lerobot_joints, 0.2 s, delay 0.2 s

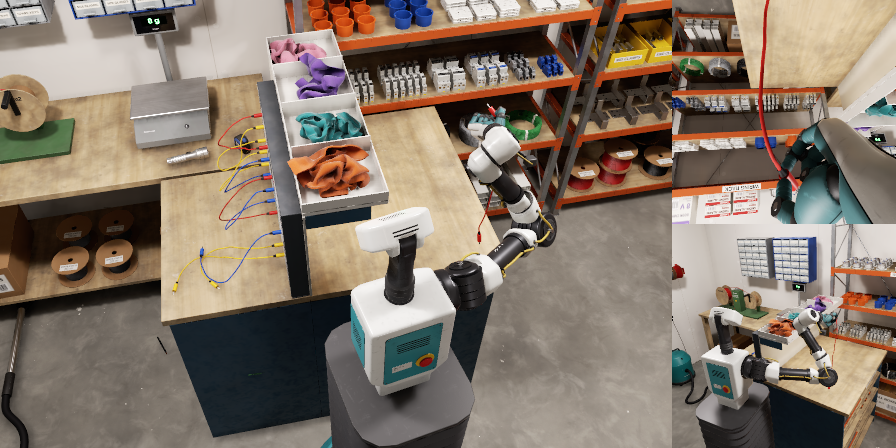R joints 57 63 133 48 -110 -104, 406 -460 604, 77 -62 17, 45 33 -83, 1, tips 16 35 106, 18 58 108, 6 45 62, -10 43 56, -22 42 51. Torso joints 408. Base. Camera -789 384 1691, 65 -20 -73, -33 -94 -3
{"j1.pos": 57.2, "j2.pos": 62.5, "j3.pos": 133.4, "j4.pos": 47.7, "j5.pos": -110.2, "j6.pos": -103.8, "grip.pos": 1, "thumb_x.pos": 15.9, "thumb_y.pos": 35.1, "thumb_z.pos": 105.5, "index_x.pos": 18.4, "index_y.pos": 57.6, "index_z.pos": 108.4, "middle_x.pos": 6.4, "middle_y.pos": 44.8, "middle_z.pos": 62.3, "ring_x.pos": -10.1, "ring_y.pos": 42.9, "ring_z.pos": 55.8, "little_x.pos": -21.8, "little_y.pos": 42.4, "little_z.pos": 50.6, "t1.pos": 407.7, "forward.pos": 0.0, "left.pos": 0.0, "turn_left.pos": 0.0}

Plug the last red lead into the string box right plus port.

{"j1.pos": 57.2, "j2.pos": 62.5, "j3.pos": 133.4, "j4.pos": 47.7, "j5.pos": -110.2, "j6.pos": -103.8, "grip.pos": 0, "thumb_x.pos": 18.4, "thumb_y.pos": 47.4, "thumb_z.pos": 99.1, "index_x.pos": 20.0, "index_y.pos": 46.0, "index_z.pos": 100.9, "middle_x.pos": 6.4, "middle_y.pos": 44.8, "middle_z.pos": 62.3, "ring_x.pos": -10.7, "ring_y.pos": 43.7, "ring_z.pos": 55.1, "little_x.pos": -21.3, "little_y.pos": 42.4, "little_z.pos": 50.7, "t1.pos": 407.7, "forward.pos": 0.0, "left.pos": -0.2, "turn_left.pos": 0.0}
